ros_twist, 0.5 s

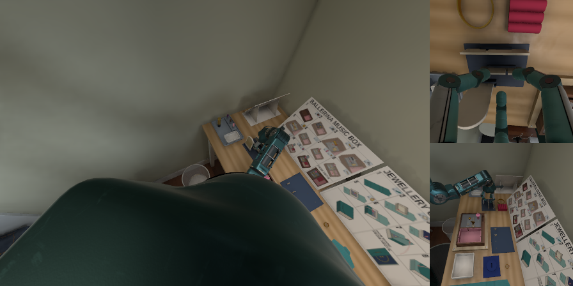R 562 -35 860, 4 3 -100, -91 -41 -5, 43, tips 0 -30 152, 25 15 153, -26 15 153. Base. Camera 88 29 1607, 43 22 -88, 45 -89 0

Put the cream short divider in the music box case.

twist: {linear: {x: 0.006, y: 0.003, z: -0.017}, angular: {x: 0.03, y: 0.17, z: 0.00}}
gripper: {position: 0.043}
thumb: {thumb_x: 0.000, thumb_y: 0.000, thumb_z: 0.000}
index: {index_x: 0.000, index_y: 0.000, index_z: 0.000}
middle: {middle_x: 0.000, middle_y: 0.000, middle_z: 0.000}
cmd_vel: {linear: {x: 0.000, y: 0.000}, angular: {z: 0.000}}
